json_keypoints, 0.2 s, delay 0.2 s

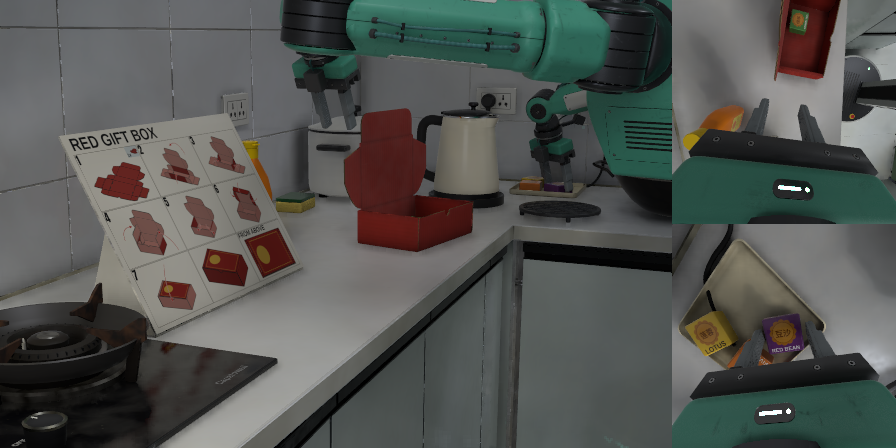R 593 -656 28, -9 -28 -95, -94 34 -1, 62. L 607 194 246, 2 -38 -93, -100 -8 1, 44. Base. Camera -483 1497 400, 63 -75 -20, -77 -64 0
{"right": {"points": [604.3, -622.0, 142.6, 631.6, -670.0, 28.4, 554.4, -641.7, 27.7]}, "left": {"points": [604.3, 239.2, 357.1, 575.2, 191.3, 246.3, 638.7, 196.6, 245.6]}, "base": [0.0, 0.0, 0.000]}

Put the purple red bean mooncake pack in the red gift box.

{"right": {"points": [604.9, -622.2, 142.7, 628.1, -668.6, 28.4, 558.5, -643.1, 27.9]}, "left": {"points": [604.5, 239.2, 356.9, 575.2, 191.3, 246.1, 639.2, 196.6, 245.5]}}
